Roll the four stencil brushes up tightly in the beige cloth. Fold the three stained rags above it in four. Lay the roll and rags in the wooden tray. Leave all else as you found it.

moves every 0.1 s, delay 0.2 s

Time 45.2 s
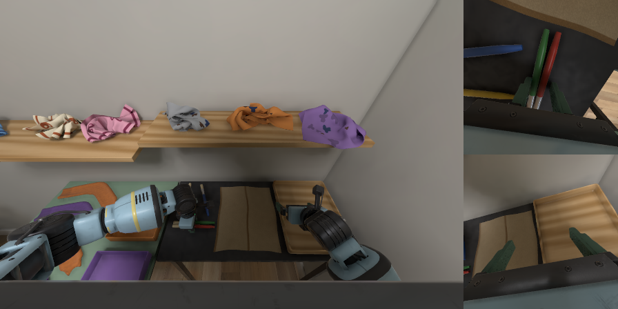C542 R559635327500571571600500499110e599623228 L461669322500600500499500400038e397594282 E500542

hold
L500500500500500500497
hold
L500500500500500500497
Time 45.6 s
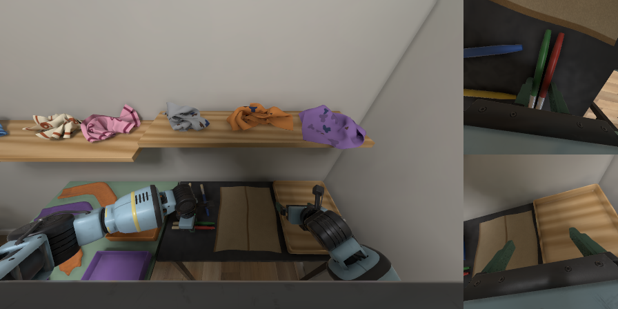C542 R559635327500571571600500499110e599623228 L461669322500600500499500400032e397594282 E500542

hold
L500500500500500500497
hold
hold
L500500500500500500496
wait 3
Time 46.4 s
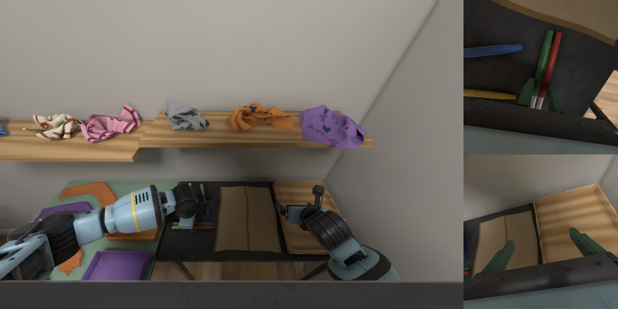C542 R559635327500571571600500499110e599623228 L461669322500600500499500400027e397594282 E500542

L500500500500500500508
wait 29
L501497500
L502493500
L504489501
L507487501
L511488501
L515490502
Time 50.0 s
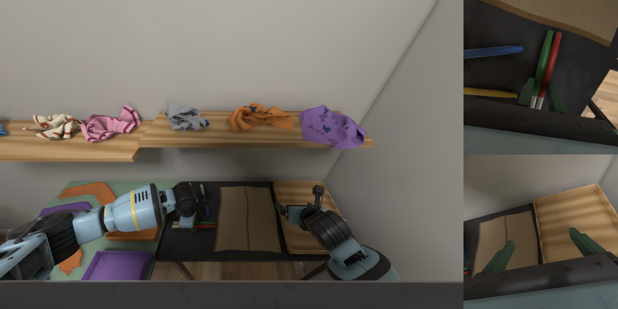C542 R559635327500571571600500499110e599623228 L462666323500600500499500400027e397593283 E500542

L521493502
L527496502
L530499502
L532500502
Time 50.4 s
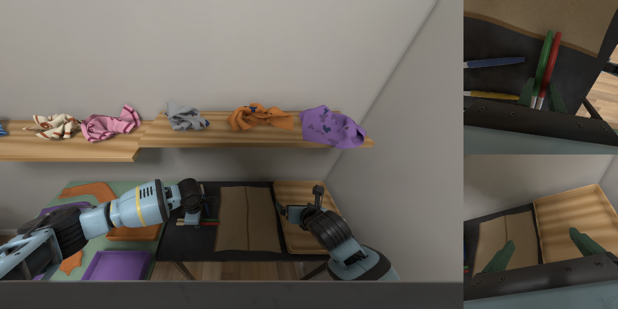C542 R559635327501571571600500499110e599623228 L469662323500600500499500400027e402593286 E500542

L533500503
L533500503
L533500502
L533500502
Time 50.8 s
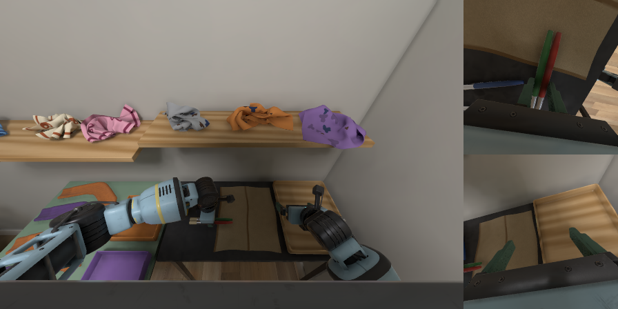C542 R559635327501571571600500499110e599623228 L482661324500600500499500400027e413595290 E500542

L533500503
L533500503
L533500502
L532500502e531496504
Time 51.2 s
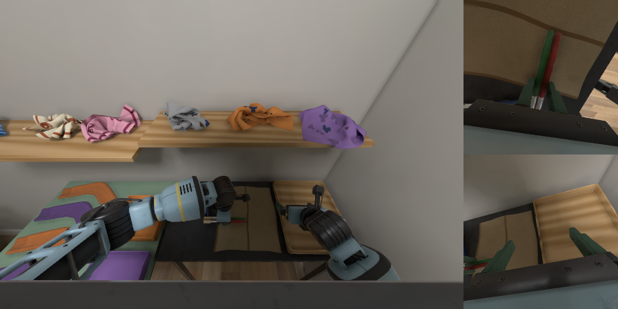C542 R559635327501571571600500499110e599623228 L498661325500600500499500400027e430597293 E500542

L529502502e529496503
L526503502
L521507501
L516508502
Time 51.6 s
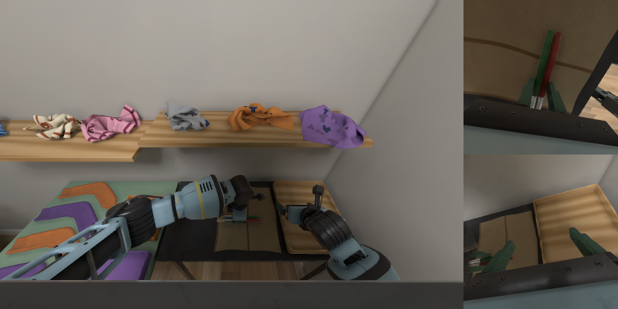C542 R559635327501571571600500499110e599623228 L510662326500600500499500400027e440595294 E500542

L511509501
L507507500
L502504500
hold
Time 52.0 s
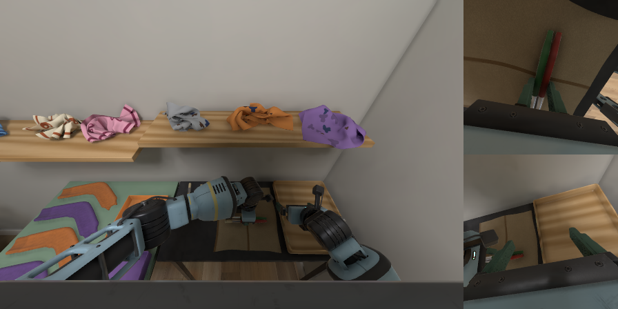C542 R559635327501571571600500499110e599623228 L518665326500600500499500400027e450596293 E500542

L500500500
hold
hold
hold
hold
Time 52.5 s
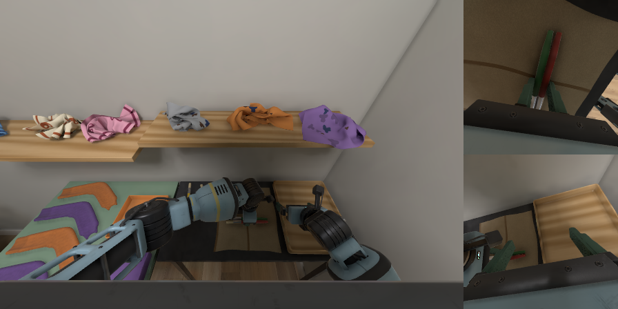C542 R559635327500571571600500499110e599623228 L519666326500600500499500400027e450596293 E500542

hold
L500501500
L500503500
L500503500
L500503500
L500503500
L500503500
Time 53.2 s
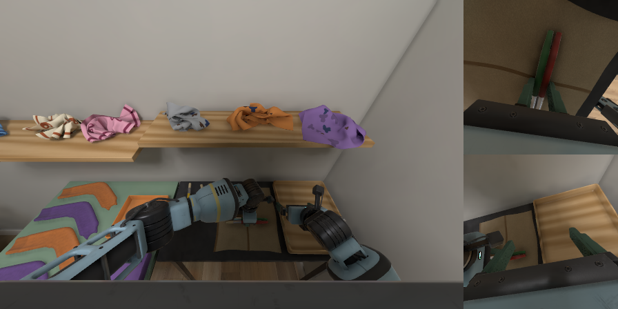C542 R559635327500571571600500499110e599623228 L519667326500600500499500400027e450596292 E500542

L500503500
L500503500
L500503500
L500500500
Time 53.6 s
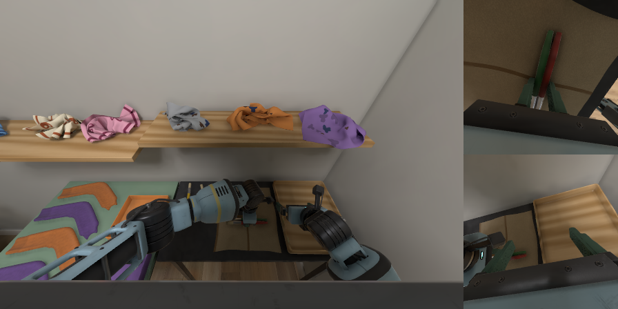C542 R559635327500571571600500499110e599623228 L519668326500600500499500400027e451597292 E500542

hold
hold
hold
hold
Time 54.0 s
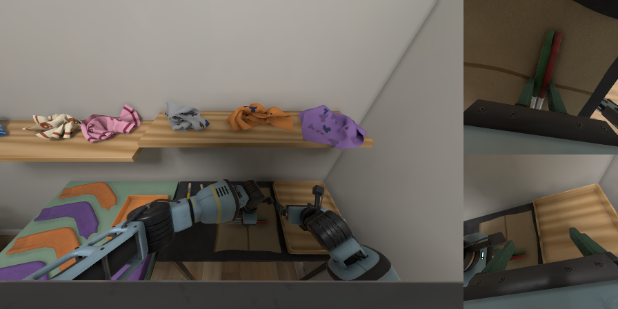C542 R559635327500571571600500499110e599623228 L519669326500600500499500400027e451597292 E500542

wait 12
L500499500500500500510
L500499500500499500506
hold
hold
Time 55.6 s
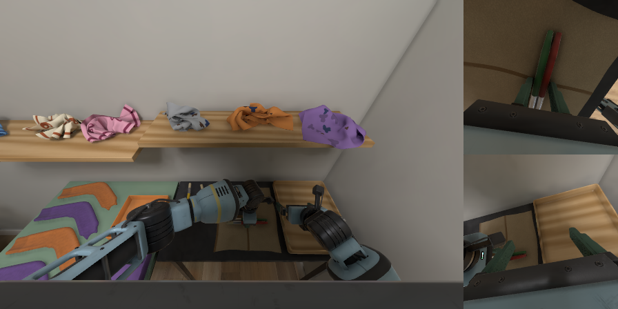C542 R559635327500571571600500499110e599623228 L519668326500600500499500400037e451597292 E500542

hold
hold
hold
L500491500
L500483500
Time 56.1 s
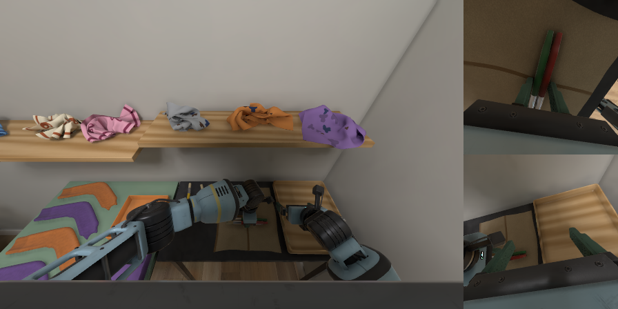C542 R559635327500571571600500499110e599623228 L519668326500600500500500400033e451597292 E500542

L500480501
L500482500
L500488500
L500496500
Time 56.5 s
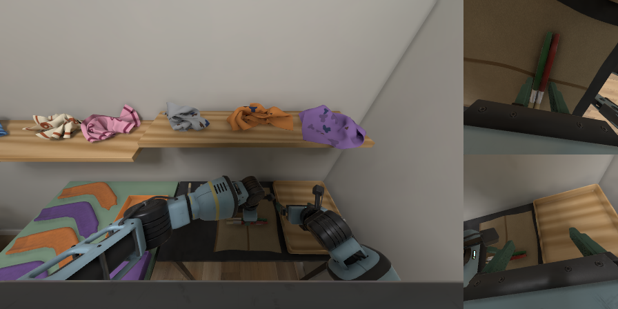C542 R559635327500571571600500499110e599623228 L519662326500600500500500400033e449595293 E500542

hold
hold
L495499502500497500540
L490498504500493500540
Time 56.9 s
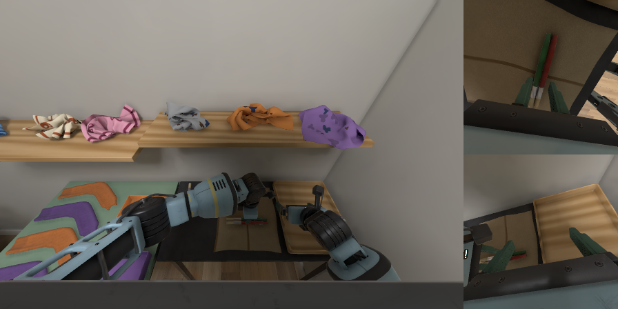C542 R559635327500571571600500499110e599623228 L519659326500600500500500400033e449594294 E500542

L484498507500488500540
L481497508500485500540
L479496509500484500540
L479496508500483500529
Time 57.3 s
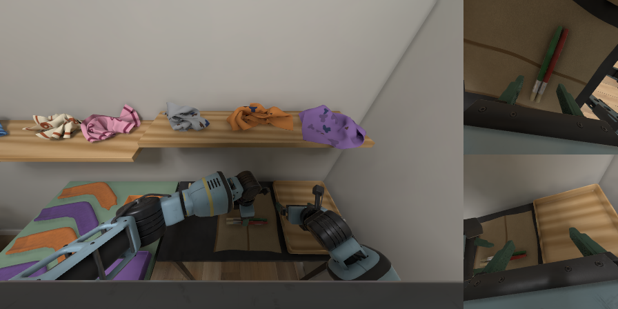C542 R559635327500571571600500499110e599623228 L514659328500600500513500401074e445595294 E500542

L479497508500483500500
L479497509500484500500
L478496509500484500500
L478496508500484500500
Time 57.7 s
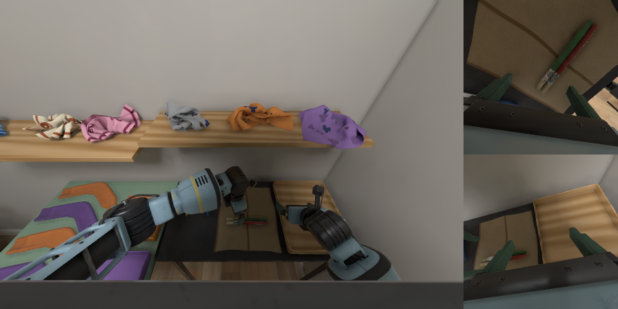C542 R559635327500571571600500499110e599623228 L504657332500600500537500407110e438596294 E500542

L479497509500483500500
L479497509500483500500
L479497509500484500500
L479498509500484500500e486498500
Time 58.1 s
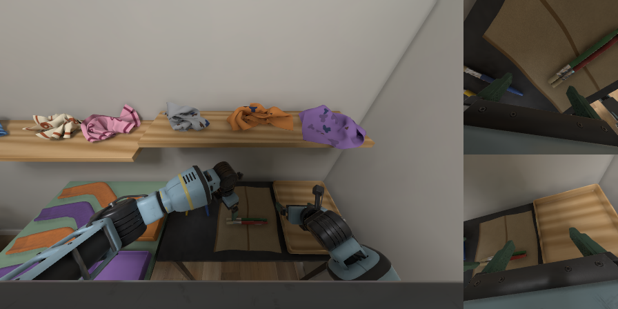C542 R559635327500571571600500499110e599623228 L495655336500600500560500420110e431596294 E500542

L481500508500484500500
L482502509500484500500
L483503509500484500500
L482503509501483500500
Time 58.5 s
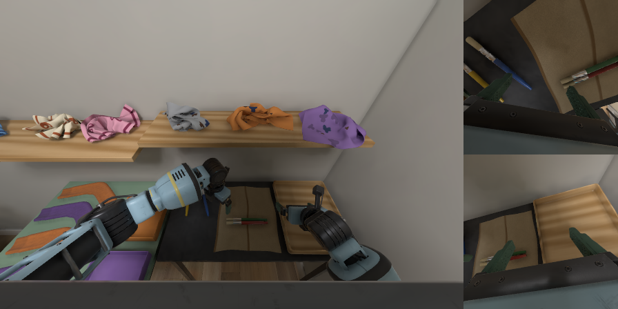C542 R559635327500571571600500499110e599623228 L486655340500600500577500437110e425596293 E500542

L482503509501483500500
L482503509500484500500
L482503510500484500500
L482503509500484500500
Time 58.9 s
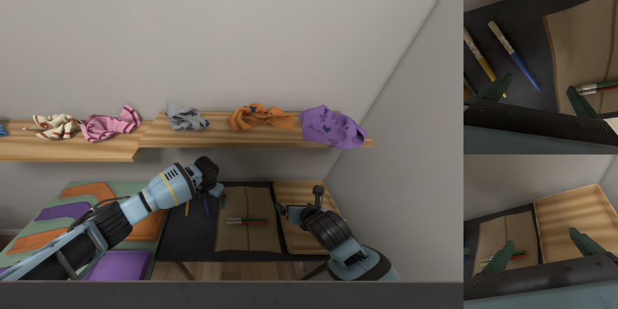C542 R559635327500571571600500499110e599623228 L479656344500600500591500458110e422597292 E500542

L482503509500484500500
L482503509500484500500
L482503509500483500500
L482503509500483501500
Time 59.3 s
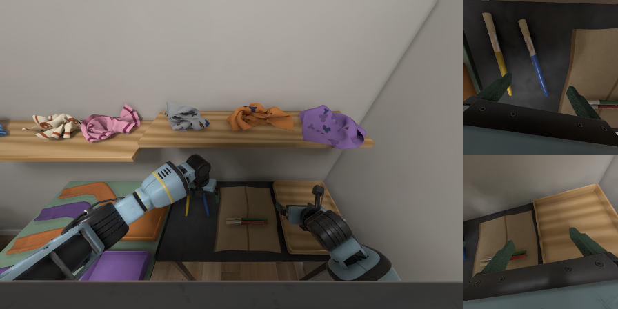C542 R559635327500571571600500499110e599623228 L471658348501600500598499482110e419597291 E500542

L482502509500484501500
L483502509501484500500
L486502507501487500500
L490502505500491500500
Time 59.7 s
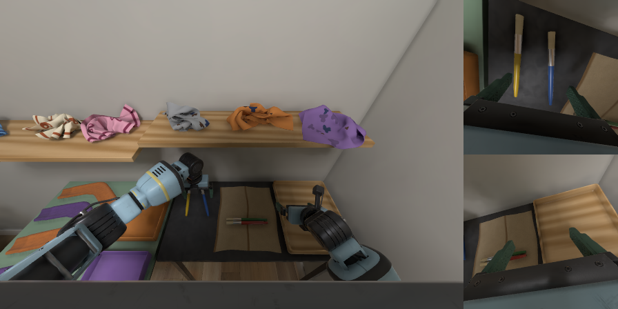C542 R559635327500571571600500499110e599623228 L463659353500600500600500507110e418597290 E500542

L495501503
L499500501500499500500
hold
hold
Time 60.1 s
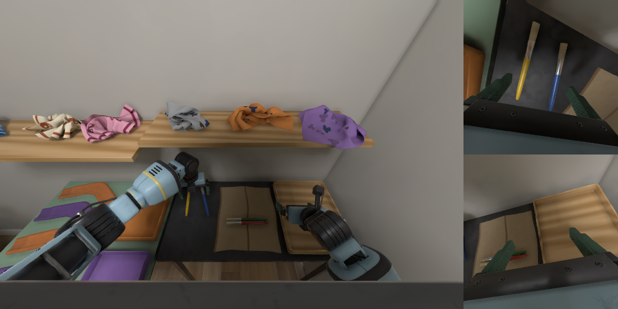C542 R559635327500571571600500499110e599623228 L459659354500600500598500519110e417597290 E500542

L500503501
L499506501
L499510501
L499513502
L499514502
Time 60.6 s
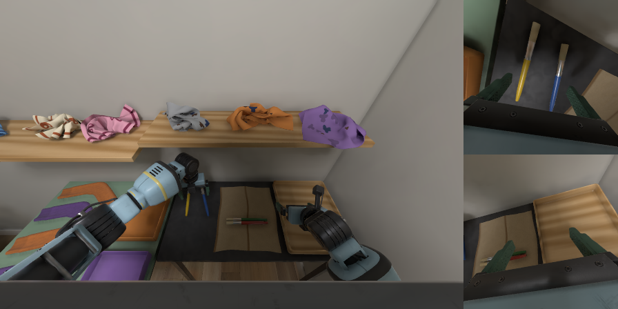C542 R559635327500571571600500499110e599623228 L459661355500600500598500518110e417597290 E500542

L499513502
L499511501500499500500
L500508501
hold
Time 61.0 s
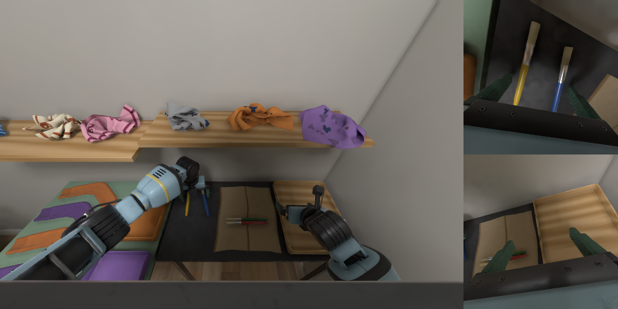C542 R559635327501571571600500499110e599623228 L458667356500600500598500519110e420598290 E500542

L500501500
hold
hold
L500500500500500500497
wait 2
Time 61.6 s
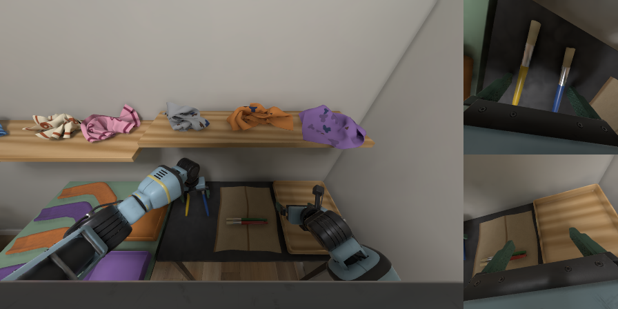C542 R559635327500571571600500499110e599623228 L459669356500600500598500519110e421599290 E500542

L500500500500500500497
hold
L500500500500500500497
hold
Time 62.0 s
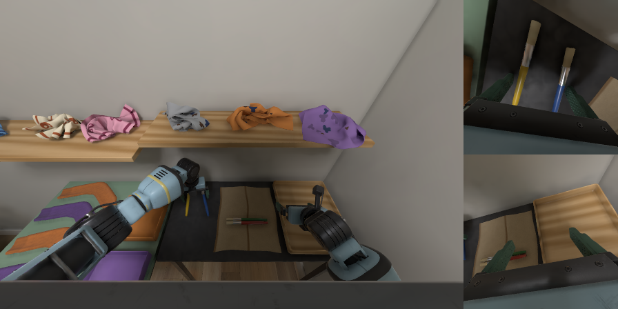C542 R559635327500571571600500499110e599623228 L458669356500600500598500519104e421599290 E500542

L500500500500500500497
hold
L500500500500500500497
hold
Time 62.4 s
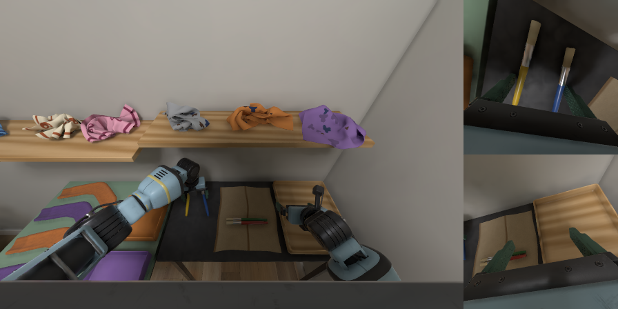C542 R559635327500571571600500499110e599623228 L459669356500600500598500519098e421599290 E500542

L500500500500500500497
hold
L500500500500500500497
hold
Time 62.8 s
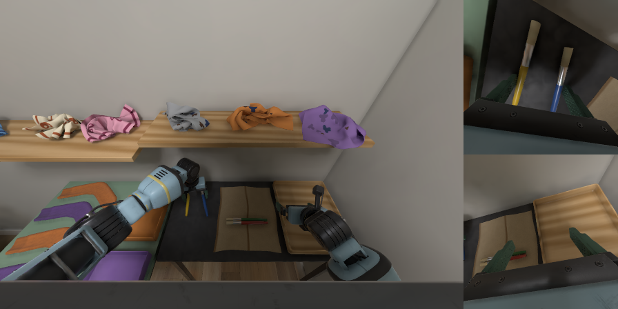C542 R559635327500571571600500499110e599623228 L459669356500600500598500519092e421599290 E500542

L500500500500500500497
hold
L500500500500500500497
hold
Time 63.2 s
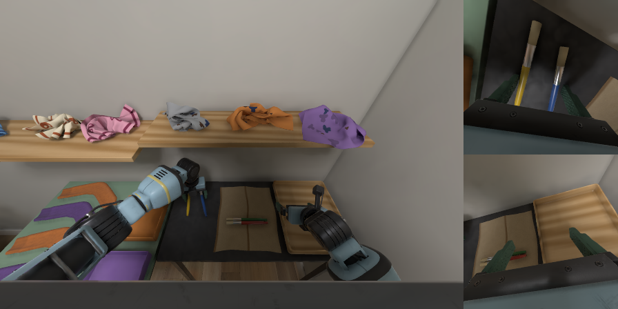C542 R559635327500571571600500499110e599623228 L459669356500600500598500519086e421599290 E500542

L500500500500500500497
hold
L500500500500500500497
hold
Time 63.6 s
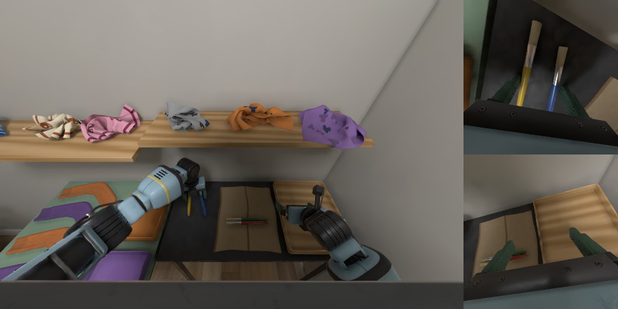C542 R559635327500571571600500499110e599623228 L459669356500600500598500519080e421599290 E500542

L500500500500500500497
hold
L500500500500500500497
hold
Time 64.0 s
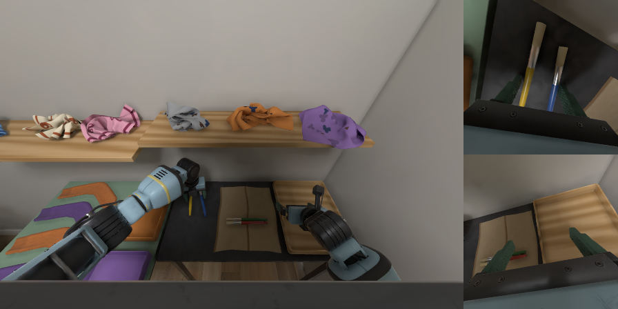C542 R559635327500571571600500499110e599623228 L459669356500600500598500519074e421599290 E500542

L500500500500500500497
hold
L500500500500500500497
hold
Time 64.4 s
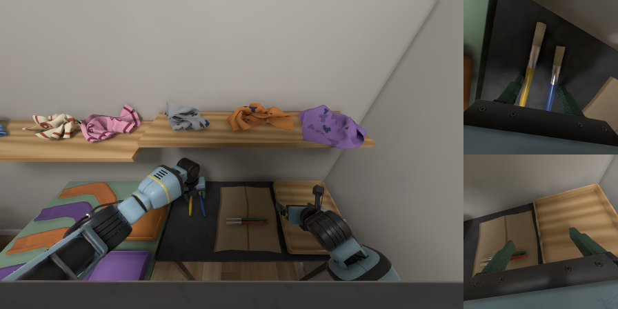C542 R559635327500571571600500499110e599623228 L459669356500600500598500519068e421599290 E500542

L500500500500500500497
hold
L500500500500500500497
hold
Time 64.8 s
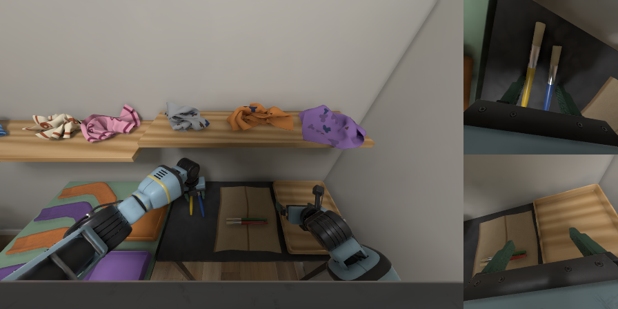C542 R559635327500571571600500499110e599623228 L459669356500600500598500519062e421599290 E500542

L500500500500500500497
hold
L500500500500500500497
hold
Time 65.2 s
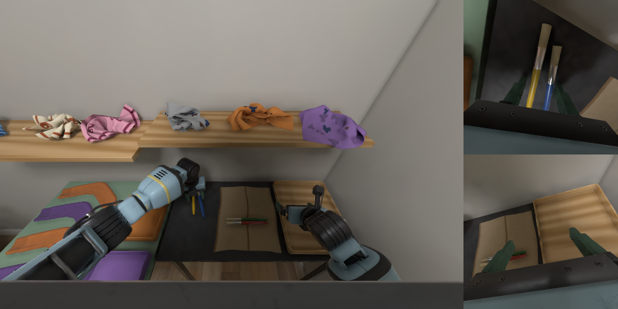C542 R559635327500571571600500499110e599623228 L459669356500600500598500519056e421599290 E500542

L500500500500500500497
hold
L500500500500500500497
hold
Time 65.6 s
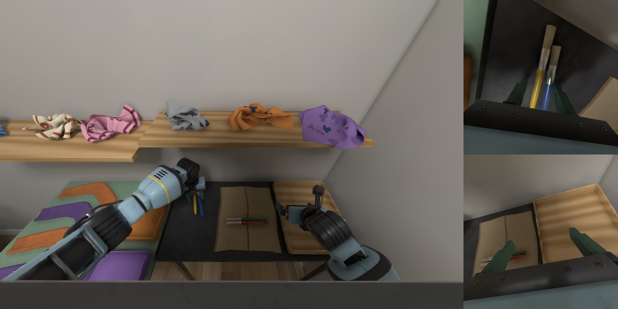C542 R559635327500571571600500499110e599623228 L459669356500600500598500519050e421599290 E500542

L500500500500500500497
hold
L500500500500500500497
hold
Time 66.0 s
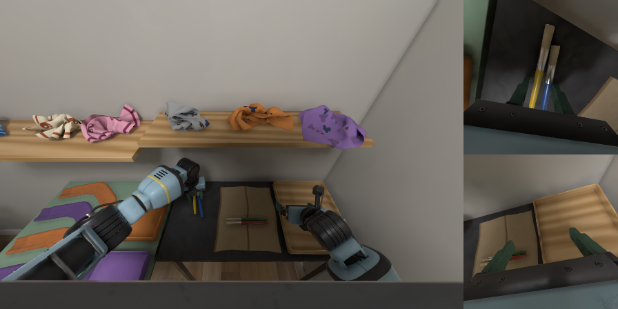C542 R559635327500571571600500499110e599623228 L459669356500600500598500519044e421599290 E500542

L500500500500500500497
hold
L500500500500500500497
hold
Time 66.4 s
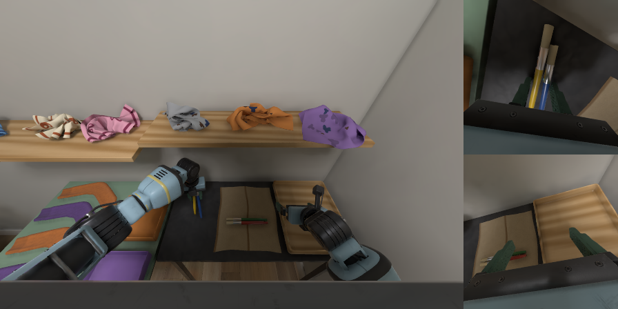C542 R559635327500571571600500499110e599623228 L459669356500600500598500519038e421599290 E500542

L500500500500500500497
hold
L500500500500500500497
hold
